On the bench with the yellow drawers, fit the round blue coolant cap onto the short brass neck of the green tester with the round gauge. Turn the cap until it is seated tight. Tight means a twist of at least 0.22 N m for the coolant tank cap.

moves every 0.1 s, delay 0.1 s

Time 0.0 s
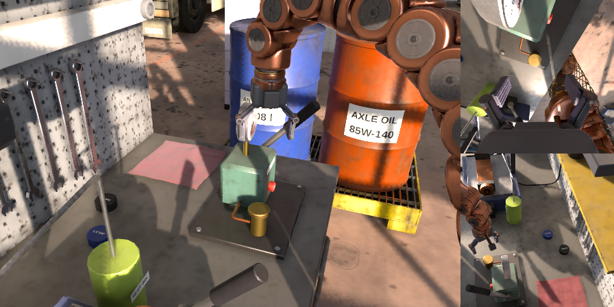C530 R519596439500600500600500505096e557522395

hold
R495502499500498500500
R488503498501495500500
R479504497503492500500
R472506495504489501500
R465508494505486501500
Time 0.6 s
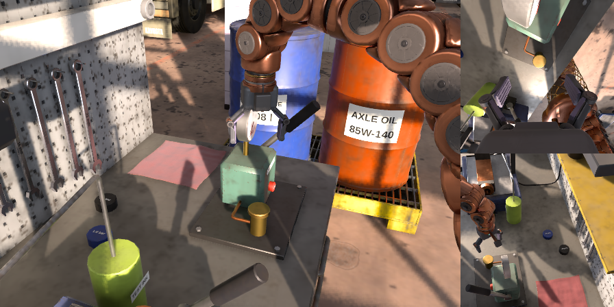C530 R513597438500600503599500514096e553523394

R460509494506484502500
R456511493506483503500
R454513493506483503500
R454515493506483503500
R452515493506482504500
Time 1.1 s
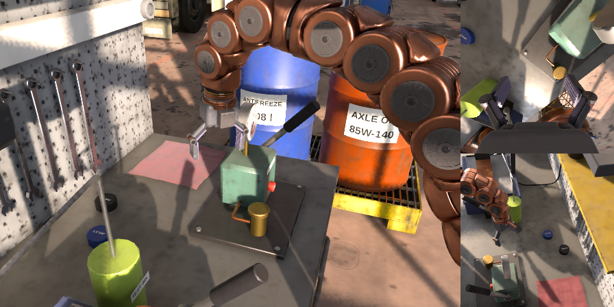C530 R490604435495599512590499543096e539529390

R452516492506482505500
R451519491506483505500
R451521492506484506500
R452522491505484506500
R453524491505484506500
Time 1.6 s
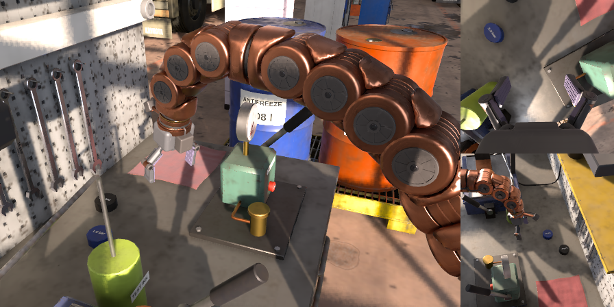C530 R463614431483597518572499569096e523539387

R453527492504485506500
R454528492503487506500
R456528494503488506500
R458531494503490505500
R461532495503492505500
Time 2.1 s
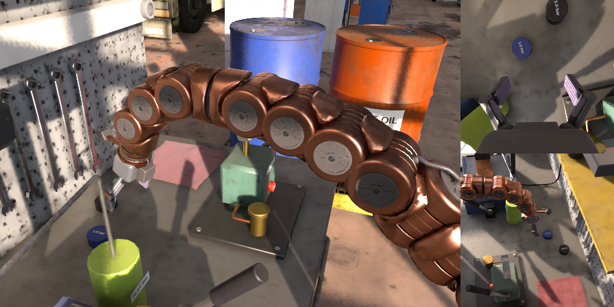C530 R439629427471594518553500585096e509554387

R467530497502494504500
R476526499501496503500
R482520500
R487515501
R492510501
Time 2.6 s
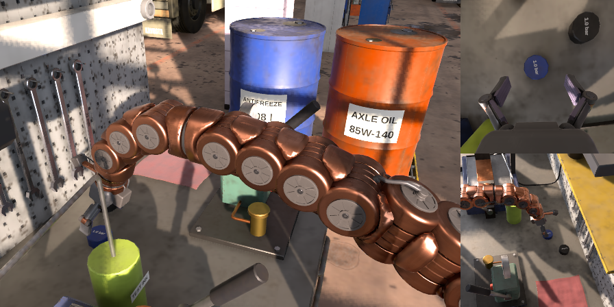C530 R424643425466593518546500589096e499571388

R497502501
hold
hold
hold
hold
hold
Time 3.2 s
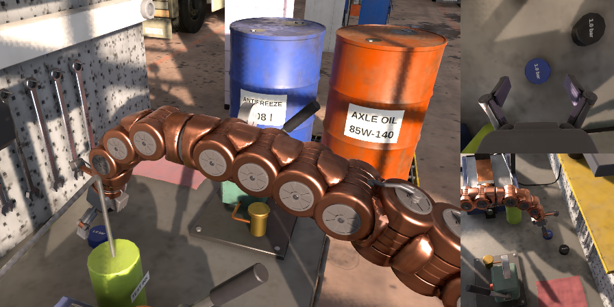C530 R423645425466592518546500589096e497575388

hold
R500499501
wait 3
R497508502500499500482
R493516504e493518501
R493521504500500500500
